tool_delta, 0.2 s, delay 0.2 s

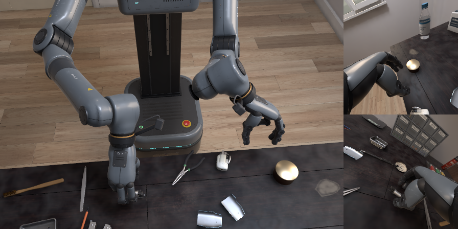R -102 766 350, 8 100 -1, -14 0 -99, 41, tips 16 18 123, 26 75 124, 6 76 124, -13 41 67. L 238 698 457, 1 95 -30, -99 -3 -13, 58, tips 17 -10 124, 27 -84 125, 6 -84 125, -13 -40 67. Camera 806, 0 79 61, 100 0 0

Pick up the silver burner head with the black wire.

R500501502500500502501t500500500i500500500m500500500r500500500 L500500500500500500501t500500500i500499500m500500500r500500500
